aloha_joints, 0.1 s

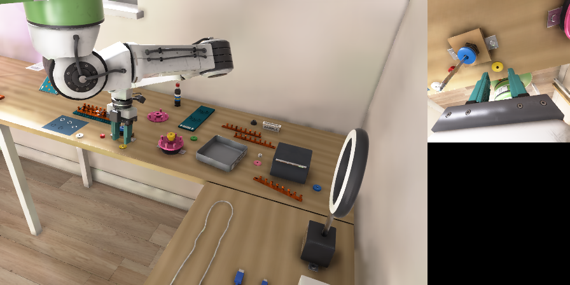R joints 19 88 -121 139 73 -69 -73, 563 209 43, -15 -4 -99, 26 -97 0, 40. Torso joints 382. Base. Camera 7 -635 684, 66 51 -55, 64 -76 7
[0.325, 1.535, -2.110, 2.427, 1.278, -1.209, -1.273, 0.43, 0.382, 0.000, 0.000, 0.000]

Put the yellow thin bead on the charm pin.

[0.325, 1.528, -2.117, 2.422, 1.269, -1.208, -1.273, 0.43, 0.382, 0.000, 0.000, 0.000]
